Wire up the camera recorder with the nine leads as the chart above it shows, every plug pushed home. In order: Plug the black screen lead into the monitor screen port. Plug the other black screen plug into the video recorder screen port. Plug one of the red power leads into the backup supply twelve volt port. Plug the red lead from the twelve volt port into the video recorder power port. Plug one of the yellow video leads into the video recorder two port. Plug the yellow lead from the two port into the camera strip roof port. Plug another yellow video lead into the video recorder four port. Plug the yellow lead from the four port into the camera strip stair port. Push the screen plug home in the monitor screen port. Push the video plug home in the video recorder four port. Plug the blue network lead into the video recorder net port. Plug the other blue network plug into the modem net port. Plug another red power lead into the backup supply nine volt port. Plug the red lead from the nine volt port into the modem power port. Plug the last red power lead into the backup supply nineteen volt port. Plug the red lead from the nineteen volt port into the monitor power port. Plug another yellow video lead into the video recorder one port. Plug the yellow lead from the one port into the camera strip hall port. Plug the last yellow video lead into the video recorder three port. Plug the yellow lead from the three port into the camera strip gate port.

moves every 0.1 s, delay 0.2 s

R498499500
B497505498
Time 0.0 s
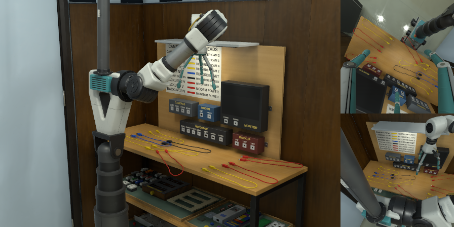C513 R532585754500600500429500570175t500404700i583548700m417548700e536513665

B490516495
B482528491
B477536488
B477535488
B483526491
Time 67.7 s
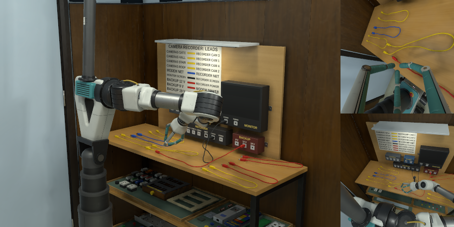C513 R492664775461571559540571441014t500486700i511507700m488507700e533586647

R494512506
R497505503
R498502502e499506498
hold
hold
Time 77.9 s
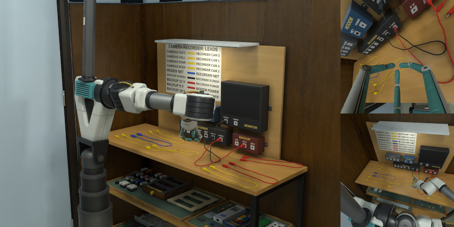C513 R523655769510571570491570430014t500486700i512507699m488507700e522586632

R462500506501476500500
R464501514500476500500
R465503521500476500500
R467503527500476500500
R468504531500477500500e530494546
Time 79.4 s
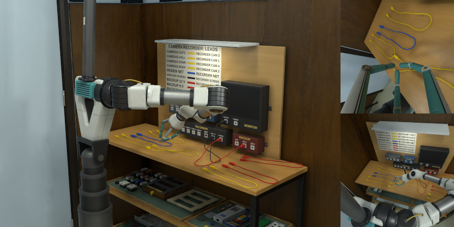C513 R486667803451571551549571449014t500486700i512507699m488507700e544588684

R497506502
R497503501
hold
hold
hold
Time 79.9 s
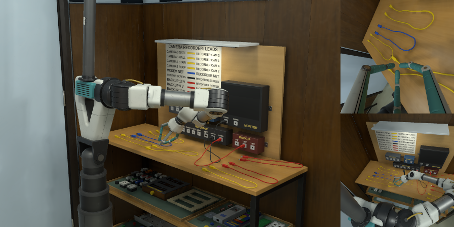C513 R485671804451570552549571449014t500486700i512507699m488507700e545590686

R493503508
R487508515
R483513520499500500500
R483516519
R486516515
R490514509
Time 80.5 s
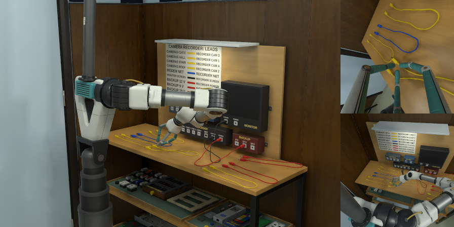C513 R482673808451571551549571449014t500486700i512507699m488507700e545591692

R495508505
hold
Rm499502500
Ri501502501
Ri501503501m499503501
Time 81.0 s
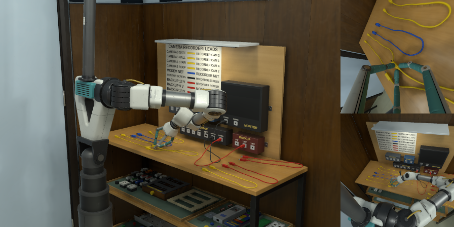C513 R479678812451571551549571449012t500486700i511505699m489505699e545594699

Ri489495497m512495497
Ri488495497m513496497
Ri490496497m509497497
Ri491500498m508500498
hold
hold
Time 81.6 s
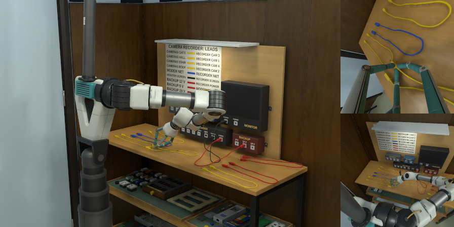C513 R479679812451571551549571449007t500486700i508502698m492502698e545594699

hold
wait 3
R498490500
R498479500e501486497
R499465500
R498456500
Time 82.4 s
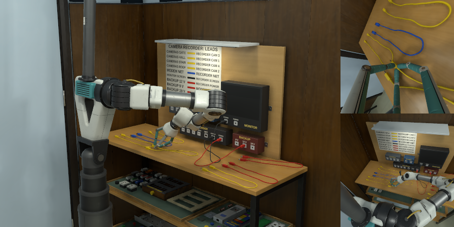C513 R478677812451571551549571449007t500486700i507503699m492503699e545592699

R498446500
R498439500500501500500
R498440499500506500500
R497445499500512500500e496456486
R498454500500518500500
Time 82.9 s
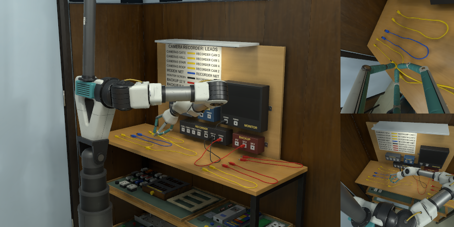C513 R479656812452571552548571448007t500486700i507503699m492503699e545578695

R501463503500522500500
R506478506499523500500
R511492509499523500500e487457511
R512505510499523500500e490472517
R510514509499522500500e496489518
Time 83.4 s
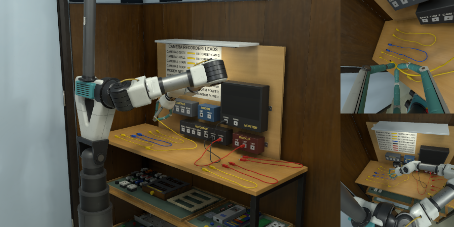C513 R481639814469571564531571436007t500486700i507503699m492503699e540554695

R508518509500522500500e503510518
R508519509500523500500e507523518
R509519510500525499500e507527523
R509519510500525499500e505527527
R508519510500525499500e503526532
